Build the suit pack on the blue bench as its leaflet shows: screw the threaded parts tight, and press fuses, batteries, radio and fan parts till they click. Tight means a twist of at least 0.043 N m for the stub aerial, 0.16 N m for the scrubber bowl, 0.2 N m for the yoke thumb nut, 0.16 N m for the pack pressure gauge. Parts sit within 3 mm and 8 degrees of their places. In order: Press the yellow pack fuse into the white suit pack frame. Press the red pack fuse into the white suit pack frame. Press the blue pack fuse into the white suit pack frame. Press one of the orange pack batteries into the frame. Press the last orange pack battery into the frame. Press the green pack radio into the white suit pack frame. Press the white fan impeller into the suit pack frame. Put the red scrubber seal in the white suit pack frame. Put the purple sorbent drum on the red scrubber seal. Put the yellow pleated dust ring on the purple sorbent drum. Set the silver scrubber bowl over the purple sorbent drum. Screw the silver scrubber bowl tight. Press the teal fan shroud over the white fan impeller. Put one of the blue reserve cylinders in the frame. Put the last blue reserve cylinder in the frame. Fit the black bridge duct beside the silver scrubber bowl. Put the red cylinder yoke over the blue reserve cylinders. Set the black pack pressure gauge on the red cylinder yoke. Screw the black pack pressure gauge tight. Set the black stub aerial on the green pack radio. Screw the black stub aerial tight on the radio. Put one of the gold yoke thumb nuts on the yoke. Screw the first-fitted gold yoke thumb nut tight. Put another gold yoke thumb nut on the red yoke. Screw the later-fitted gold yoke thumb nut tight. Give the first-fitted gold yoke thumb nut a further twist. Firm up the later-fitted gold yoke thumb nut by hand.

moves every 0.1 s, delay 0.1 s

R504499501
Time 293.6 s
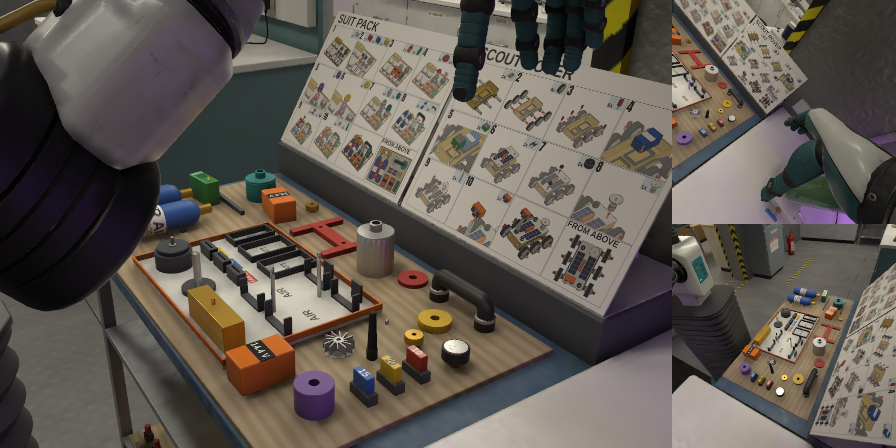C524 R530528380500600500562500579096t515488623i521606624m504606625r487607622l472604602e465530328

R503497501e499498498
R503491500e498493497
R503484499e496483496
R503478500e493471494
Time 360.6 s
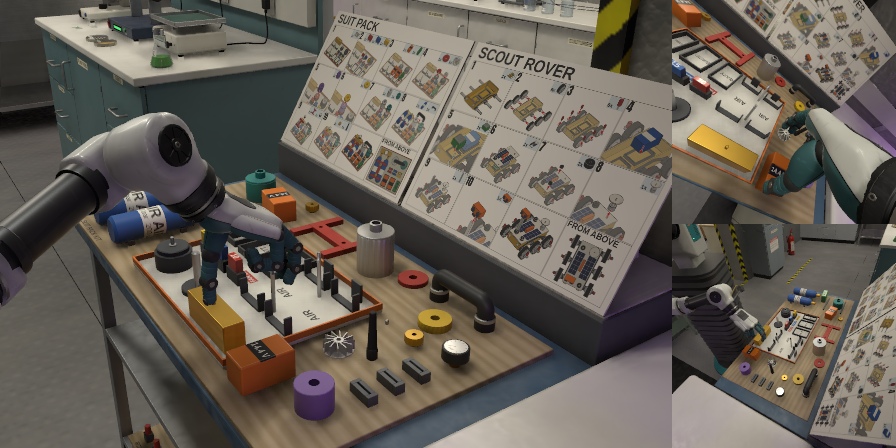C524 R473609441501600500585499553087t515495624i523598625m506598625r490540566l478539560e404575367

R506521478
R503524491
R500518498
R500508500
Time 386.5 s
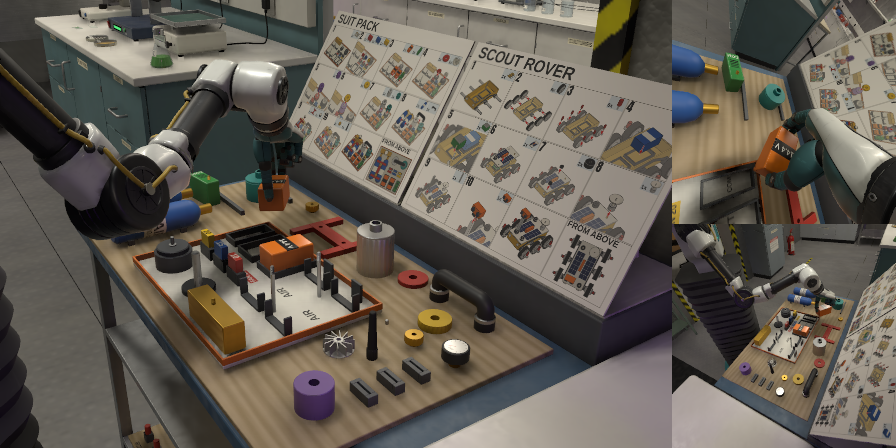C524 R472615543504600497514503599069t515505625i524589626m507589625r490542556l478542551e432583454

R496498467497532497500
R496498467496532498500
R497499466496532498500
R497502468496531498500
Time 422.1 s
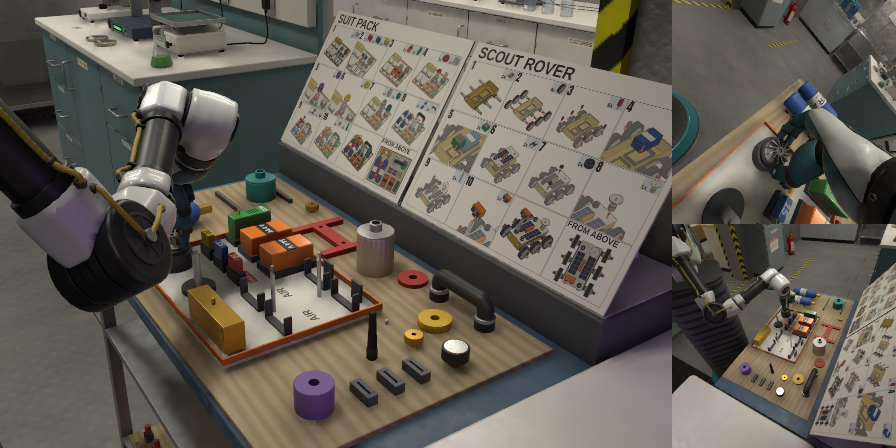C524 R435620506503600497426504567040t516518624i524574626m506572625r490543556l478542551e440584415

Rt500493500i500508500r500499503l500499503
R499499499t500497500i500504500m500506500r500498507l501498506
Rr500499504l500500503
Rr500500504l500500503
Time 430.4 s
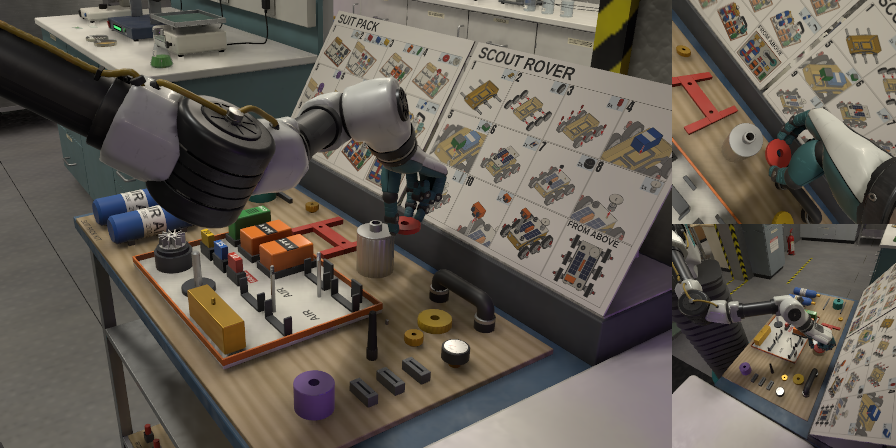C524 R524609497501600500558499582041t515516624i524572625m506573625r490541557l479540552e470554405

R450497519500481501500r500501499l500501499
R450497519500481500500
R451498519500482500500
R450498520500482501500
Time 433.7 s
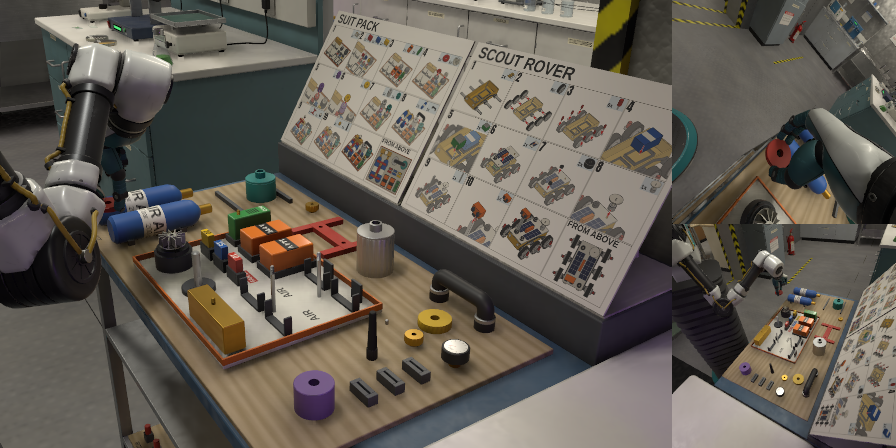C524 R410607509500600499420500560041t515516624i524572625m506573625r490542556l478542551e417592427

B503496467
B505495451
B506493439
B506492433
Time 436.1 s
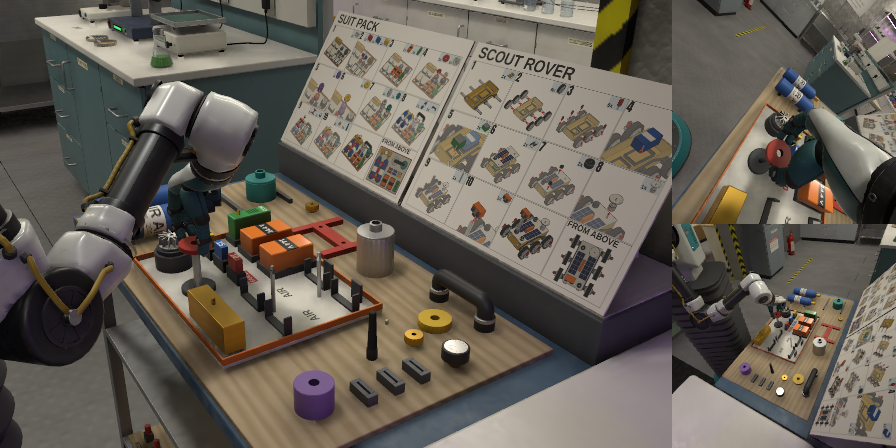C524 R448613485499600504446496584041t515516624i524572625m506573625r490542556l478542551e425593402

R499499500
hold
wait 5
R499503501499499498500
R498508501499499497500t502511499i500496500r500501499
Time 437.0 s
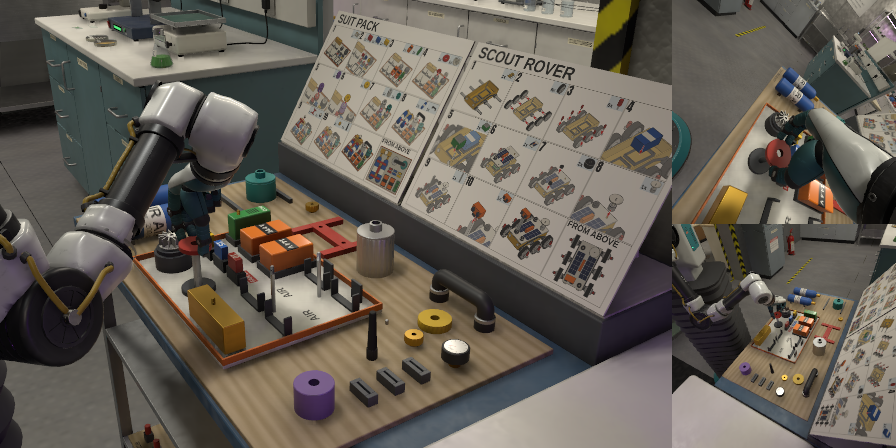C524 R448613485499600504446497584041t515516624i524572625m506573625r490542556l478542551e425593402

R498513500499500497500
R498517500
R499522500
R499523500
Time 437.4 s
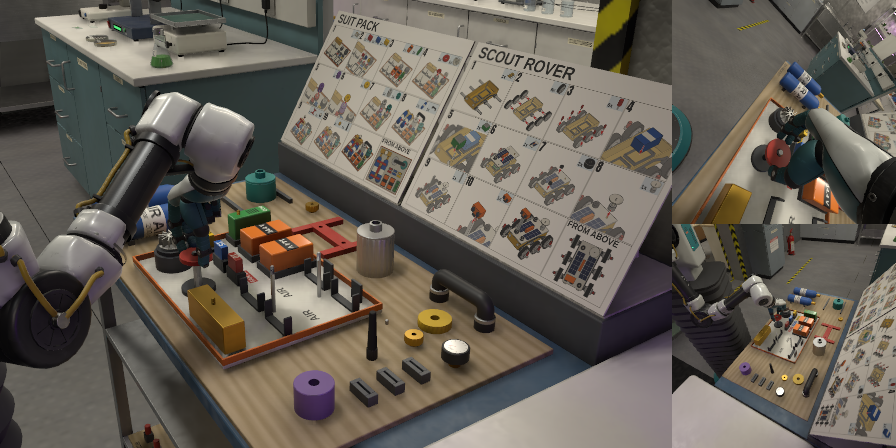C524 R448620485503600502445499584041t516516625i525572626m506572625r490543556l478542551e421594402

R499521500
R499516500
R499508500
R499502500
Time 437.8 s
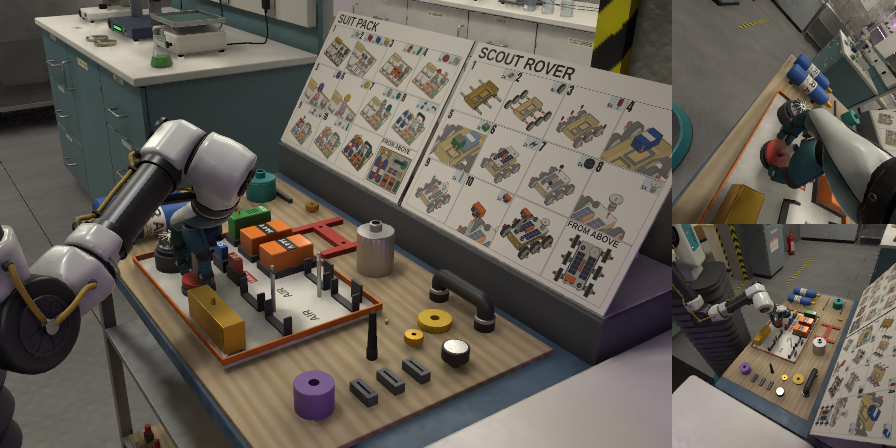C524 R448629485503600502446499584041t516516625i525572626m506573625r490543556l478542551e419595401

Rt499511498i499495499m500494498
hold
Rt500508499i499496499m500496499
Rt500503500i500499500m500499500
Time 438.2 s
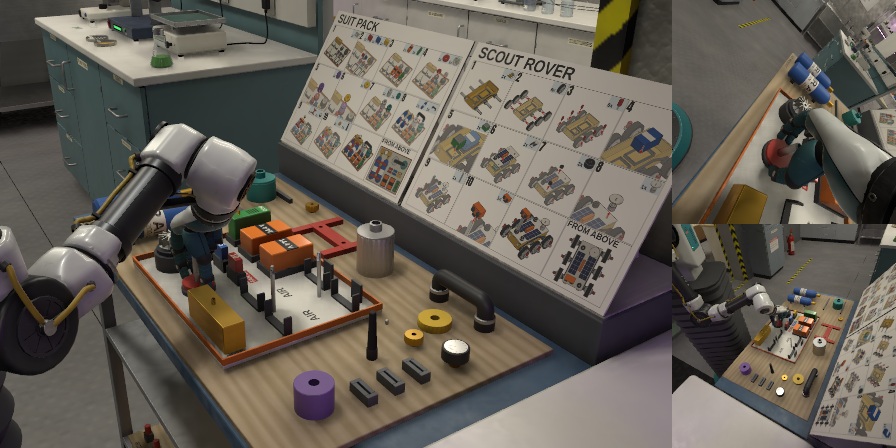C524 R448629485503600502446499584041t515516624i524572626m506572625r490543556l478542551e419595401

Rt501499500i500501500m500501500
Rt501497500i500504500m500503500
Rt501495500i500505500m500505500
Rt500492500i500511500m500510500r500498504l500499504
Rt499497500i500508500m500508500r500499503l500499503
Rr500498507l501498506
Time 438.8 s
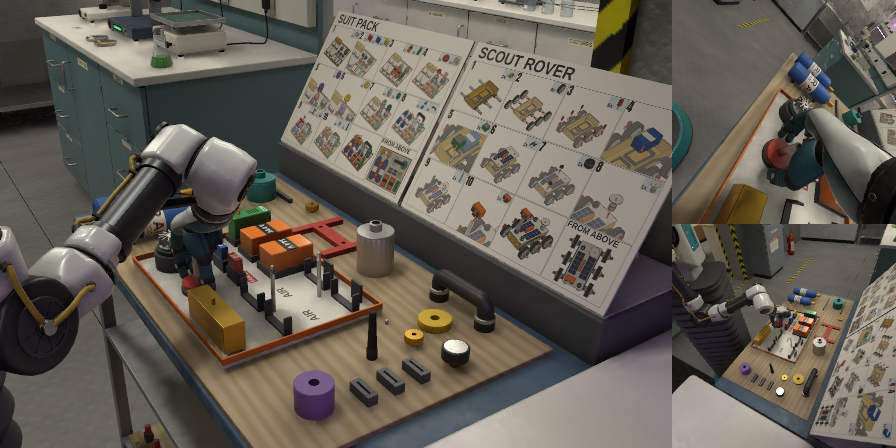C524 R448629485503600502446499584054t516510624i524579626m506579625r490542556l478541552e419595401

Ri499501500m500501500r500499504l500500503
R499495501t500501500l500500503
R499491501r500500502l500500502
R499485500r500500502
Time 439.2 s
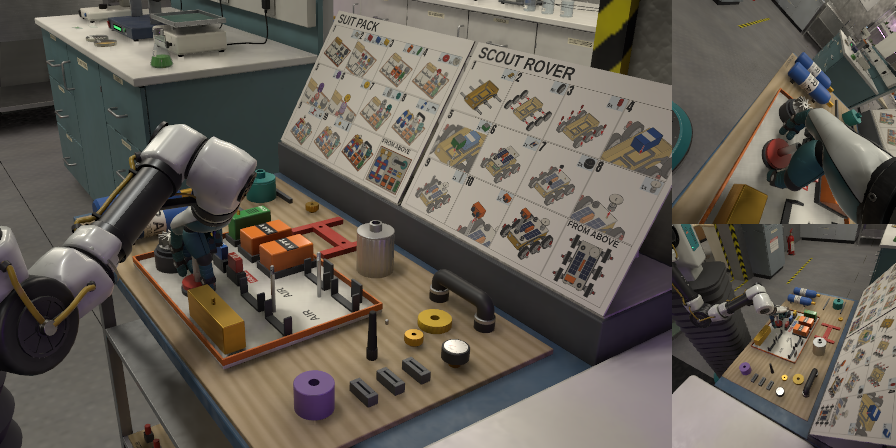C524 R448628485503600503446499584059t515510624i524584626m506583625r490540562l478540557e419595402

R499482500r500500502
R499486500r500500502l501500501
hold
hold
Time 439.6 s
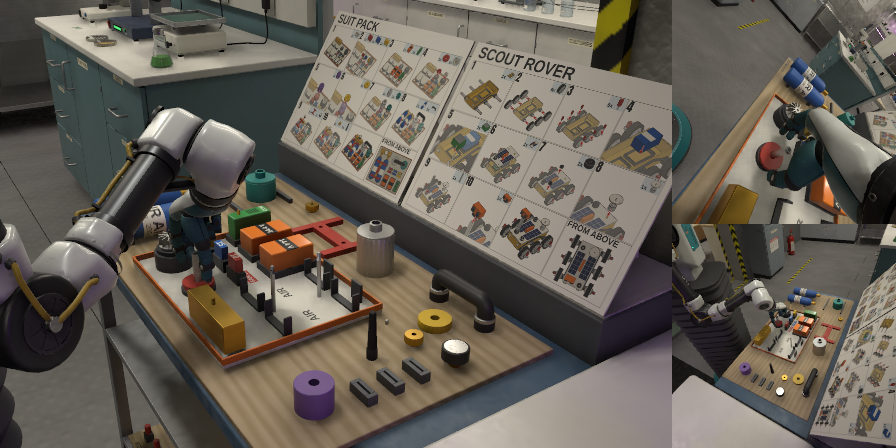C524 R448622485503600503445499584059t515510624i524584626m506583625r490540565l479540559e420594402

Rl500499501
R500495500500499500500
R502477497500496500500
R506461490500493500500
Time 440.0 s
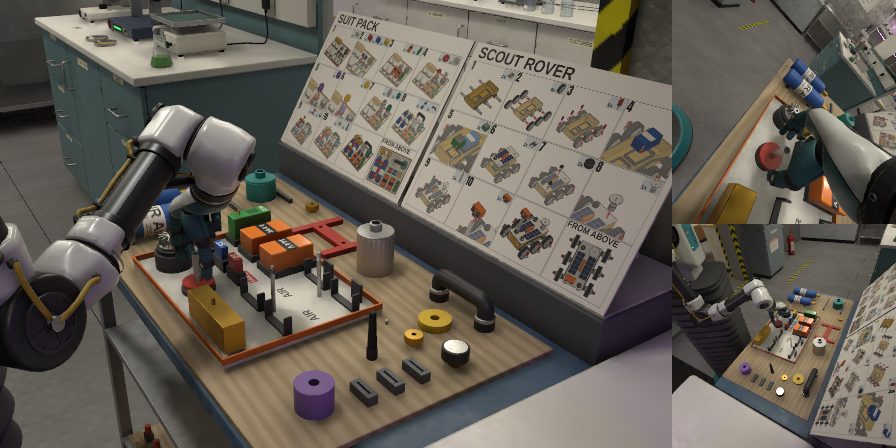C524 R448621485503600502444499583059t515510624i524584626m506583625r490540566l479539560e421594402

R515466476499488501500
R523482463499483501500
R528493457499481501500
R529498454499481501500
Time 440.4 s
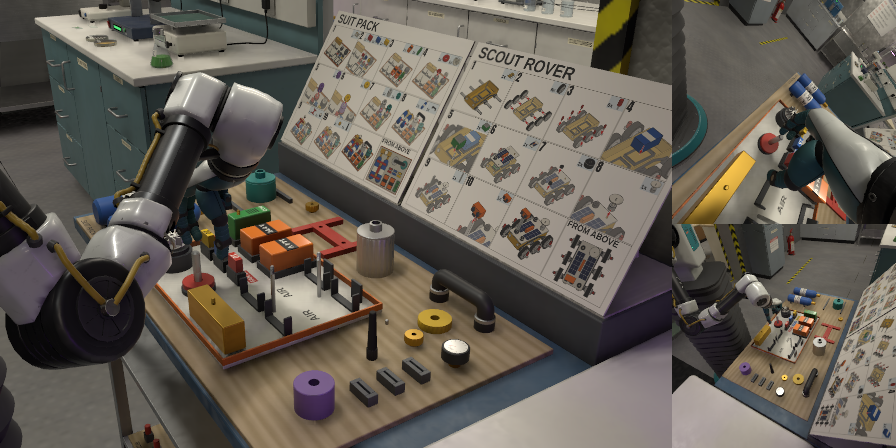C524 R457610471502600502427500568059t515510624i523584626m506583625r490540566l479539560e445584387

R529499455499481501500
R529499455499481501500
R529499456499481501500
R529498456499481500500
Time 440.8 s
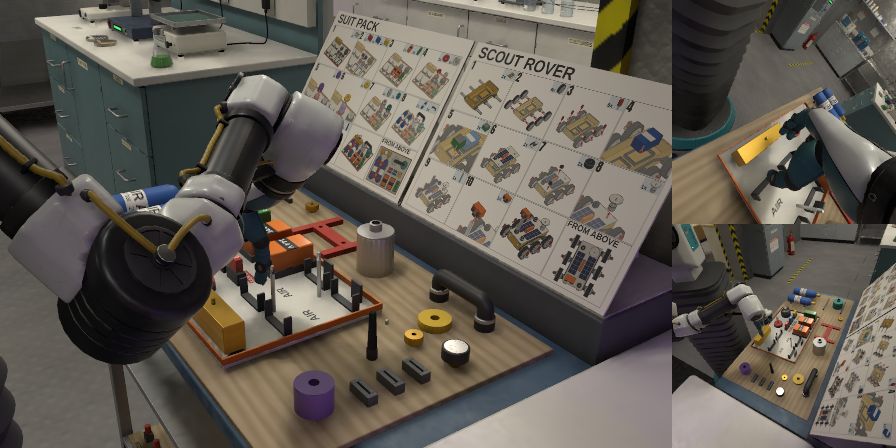C524 R469610454501600502412500548059t515510624i523584626m506583625r490540566l479539560e458570374

R529498456499481500500
R528499456499482500500
R529499455499482500500
R528500456499481500500
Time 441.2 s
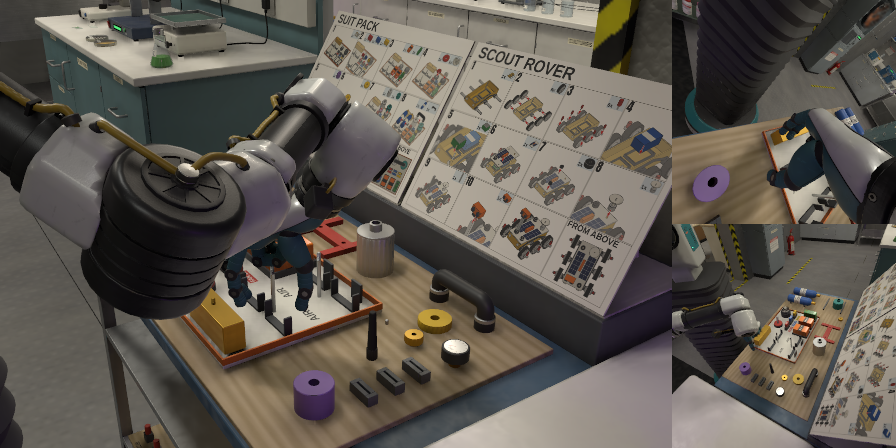C524 R482610435500600501403500522059t515510624i523584626m506583625r490540566l479539560e468553365

R525506461499482501500
R520513468499485500500
R512521481499490500500
R505525491499494500500
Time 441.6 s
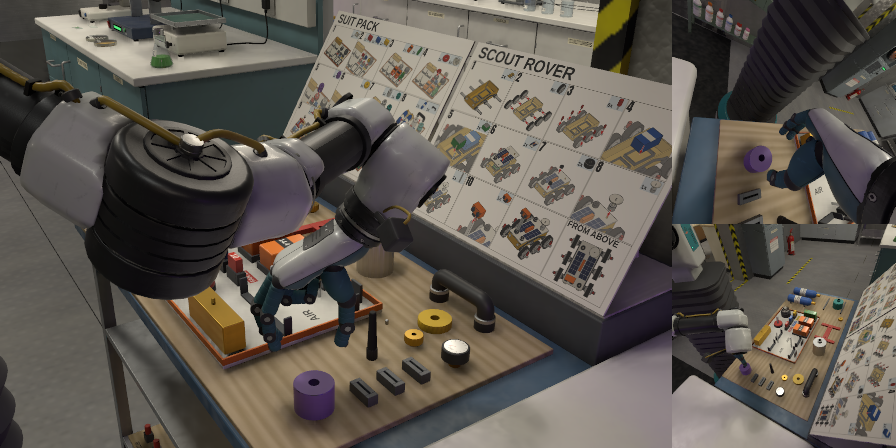C524 R493615419499600501400499497059t515510624i523584626m506583625r490540566l479539560e468550364

R500518499499497499500
R498508501499499499500
R498502501
R499500500
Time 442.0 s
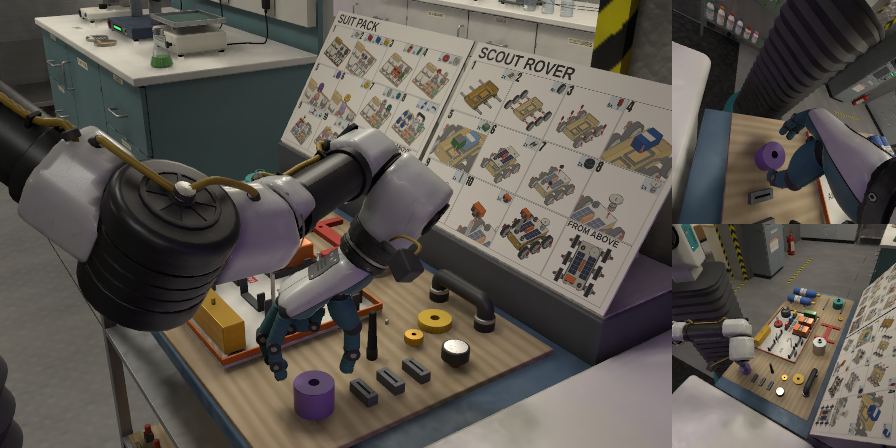C524 R493621419500600500400500495059t515510624i523584626m506583625r490540566l479539560e466556366

hold
hold
R499509501
R499518502
R499518502
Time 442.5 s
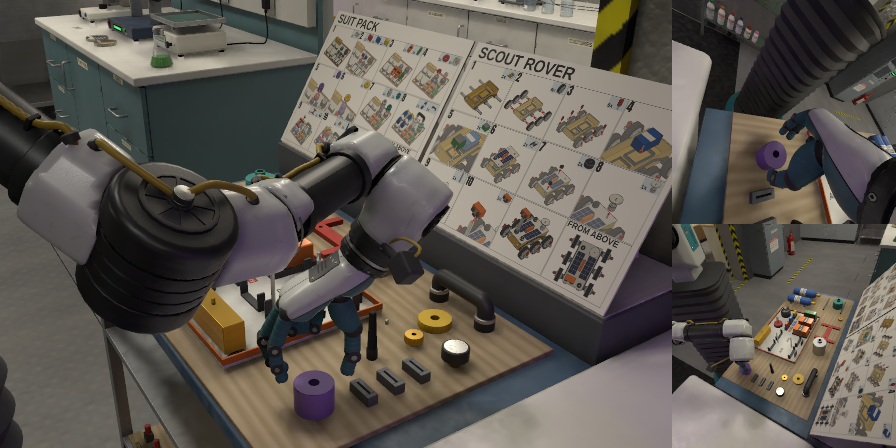C524 R493624419500600500400500495059t515510624i523584626m506583625r490540566l479539560e464561369

R499511501
R499505500
R499501500
hold
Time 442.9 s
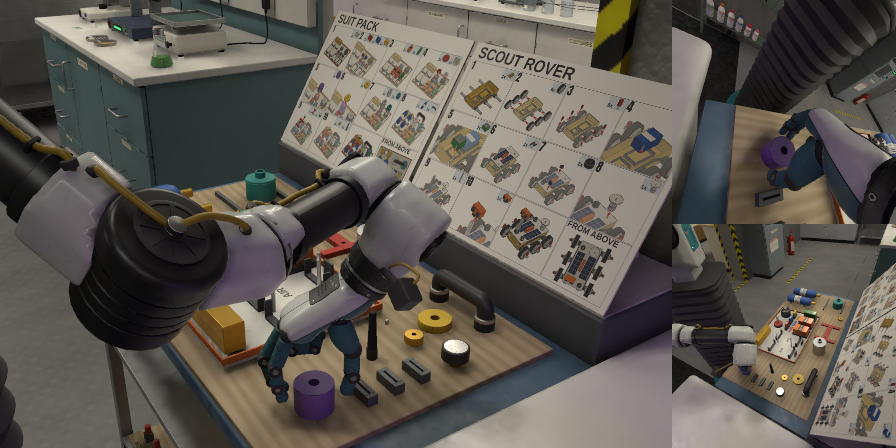C524 R493629419499600500400499495059t515510624i523584626m506583625r490540566l479539560e463563371

hold
Rt500505500i500496500m500495500
hold
Rt500505500i500496500m500495500
Rt500504500i500495500m500495500
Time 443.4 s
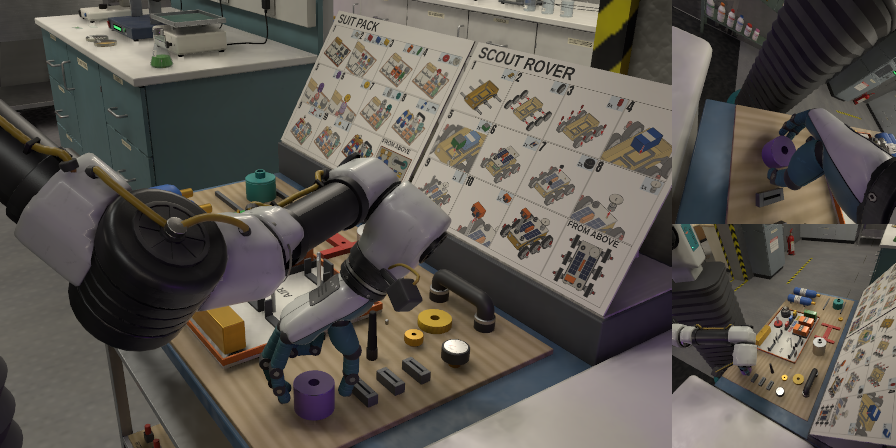C524 R493629419500600500400500495052t515513624i523581626m506580625r490540566l479539560e462563371

Rt500504500i500495500m500495500
Rt500504500i500494500m500495500
Rt500499500i500494500m500499500
Ri500493500
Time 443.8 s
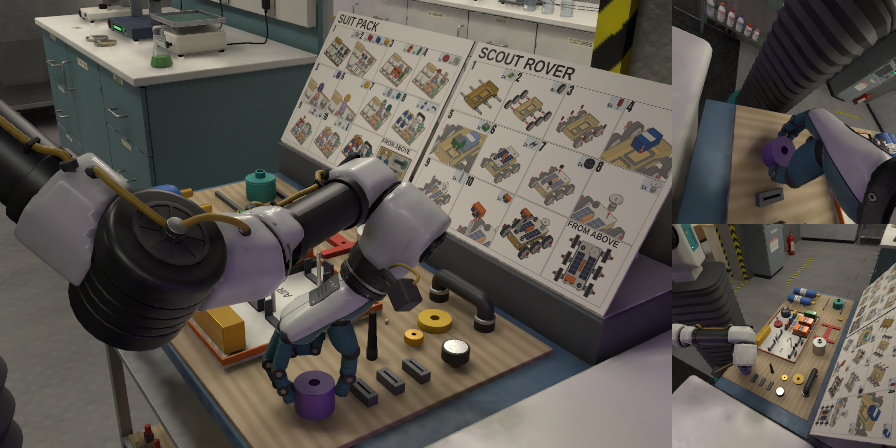C524 R493629419500600500400500495044t515517625i523575626m506575626r490540566l479539560e463563371

Rt500507499i500497499m500497499l500500499
Rt501516498i500496499m500493498r500500497l501500498
Rt502521496i499494498m500491497l501500497
Ri499492498r500500497
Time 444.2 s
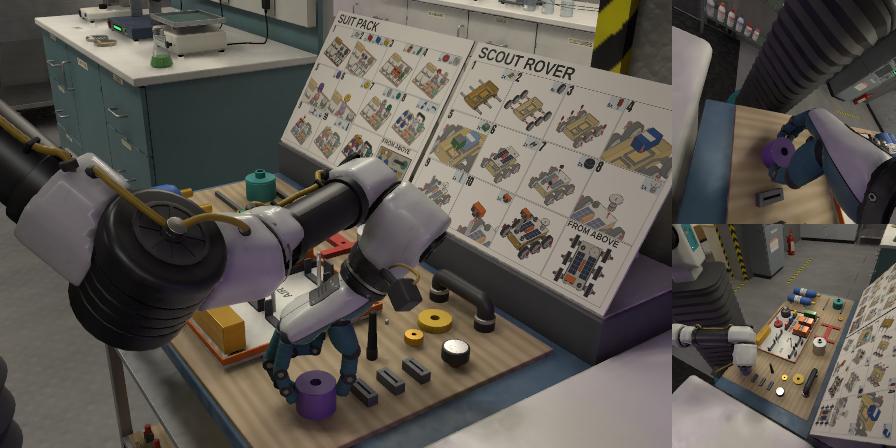C524 R493629419500600500400500495042t515517624i524573626m506574625r490540565l479539559e463563371

R498496501t501516497m500491498r500500497l501500497
R499493500t501513498m500492498r500500497
R499487500t501515498m499491498r500500497l500500498
R499479500t501514498i499493499m499492498r500500497l500500498
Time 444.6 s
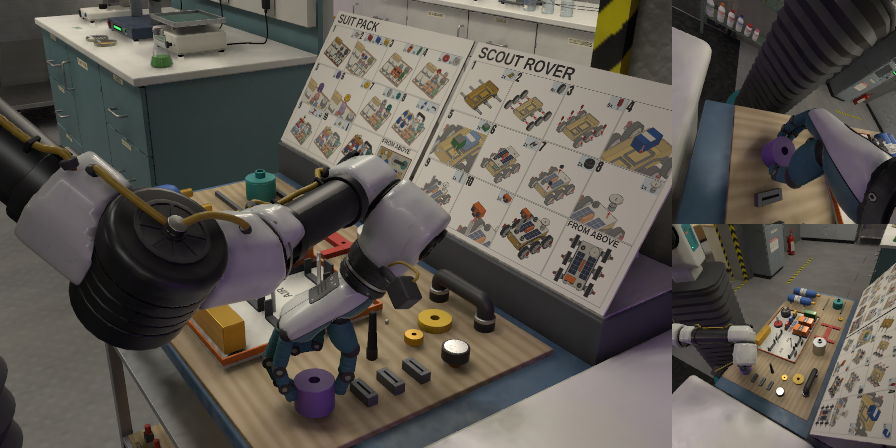C524 R493628419500600500400500495041t516518624i524573625m507574625r490540561l480539555e463563370

R499479500t501513498m500493498l500500498
R499487500500501500500t501514498i499494499r500501498l500501498
hold
hold
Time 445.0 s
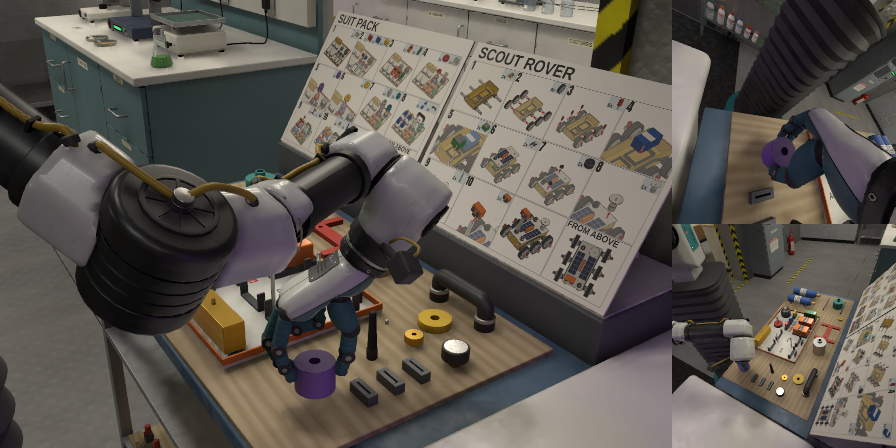C524 R493621419500600500400500495041t515517624i524573625m507573625r491540558l479539553e466557367

Rr499501499l500501499
R499486501500501500500
R498464502500504500500
R492455511500509500500i499493499r500501499l500501499
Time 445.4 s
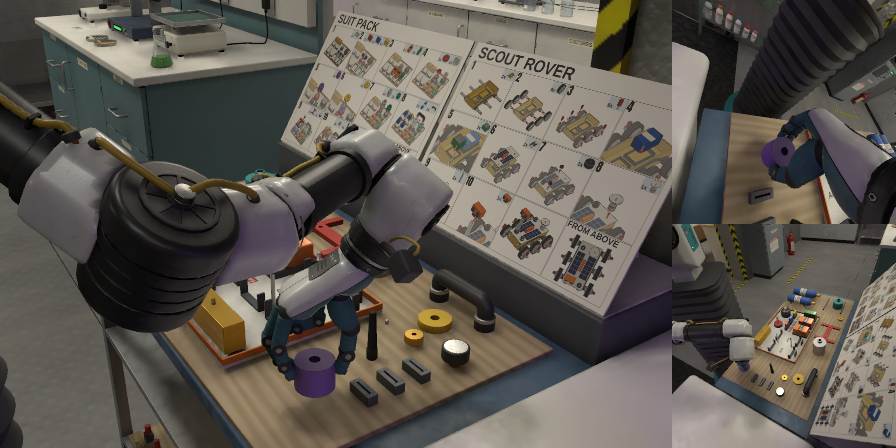C524 R493620419500600500400500496041t515517624i524573625m507573625r490541557l478541552e467555366

R480464526501514500500
R472479539501518500500t501517497m499492498r500502499
R468491546501520500500t501518497i499492499
R468497548502520500500t501519496i499491498m500491497
